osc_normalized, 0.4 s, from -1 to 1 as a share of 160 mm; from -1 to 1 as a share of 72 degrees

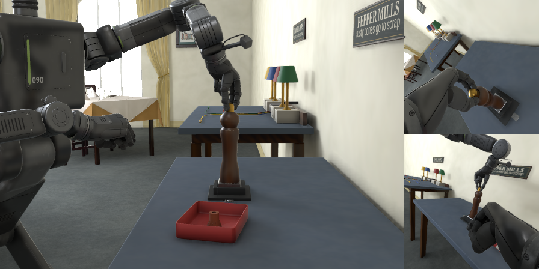R 280 34 165, -9 65 -75, 57 65 50, 0, tips 21 44 80, 17 48 124, 6 43 75, -10 41 66, -22 39 60. L 464 285 255, 0 0 -100, -1 -100 0, 16, tips 15 -31 125, 24 -62 125, 7 -62 125, -10 -41 57, -21 -41 52. Base. Camera 975 -862 355, -46 88 -14, 89 46 -1

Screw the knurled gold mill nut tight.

[-0.002, 0.000, 0.001, 0.000, 0.000, 0.000, 1.00, 0.000, 0.000, 0.000, 0.000, 0.000, 0.000, 0.000, 0.000, 0.000, 0.000, 0.000, 0.000, 0.000, 0.000, 0.000, -0.001, 0.003, 0.000, 0.000, 0.003, -0.409, 0.97, 0.000, -0.010, -0.003, -0.001, 0.006, -0.001, 0.000, 0.000, 0.000, -0.004, -0.006, -0.005, -0.003, -0.006, -0.006, 0.000, 0.000, 0.000]
